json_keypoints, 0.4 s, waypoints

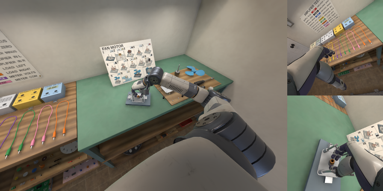R 507 -289 44, 7 -8 -99, 83 56 1, 21, tips 15 28 124, 23 64 126, 6 65 125, -10 41 66, -21 39 58. L 380 400 304, 0 0 -100, -100 0 0, 96, tips 15 12 123, 21 -106 124, 4 -106 125, -13 -107 122, -28 -104 102. Base. Camera 115 -47 531, 55 -40 -73, -59 -81 0
{"right": {"points": [497.8, -279.3, 163.5, 489.4, -300.6, 43.9, 523.7, -277.6, 44.5], "thumb": [15.3, 28.4, 124.1], "index": [23.3, 64.5, 125.6], "middle": [6.4, 65.0, 124.9], "ring": [-10.0, 40.6, 65.7], "little": [-21.3, 39.0, 58.5]}, "left": {"points": [380.4, 400.4, 424.0, 322.3, 400.4, 304.0, 438.3, 400.4, 303.9], "thumb": [15.1, 12.0, 123.1], "index": [21.1, -105.7, 124.2], "middle": [4.0, -106.2, 125.3], "ring": [-12.5, -106.9, 121.5], "little": [-28.1, -104.4, 102.2]}, "base": [0.0, 0.0, 0.000]}

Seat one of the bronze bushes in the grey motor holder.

{"right": {"points": [497.6, -279.3, 231.5, 488.9, -300.7, 111.9, 523.5, -277.3, 112.5], "thumb": [15.2, 28.3, 124.1], "index": [23.3, 64.4, 125.6], "middle": [6.4, 65.0, 124.8], "ring": [-10.0, 40.2, 66.2], "little": [-20.6, 39.0, 59.9]}, "left": {"points": [380.0, 400.3, 423.7, 322.0, 400.2, 303.7, 438.0, 400.3, 303.7]}, "base": [0.0, -0.1, 0.000]}
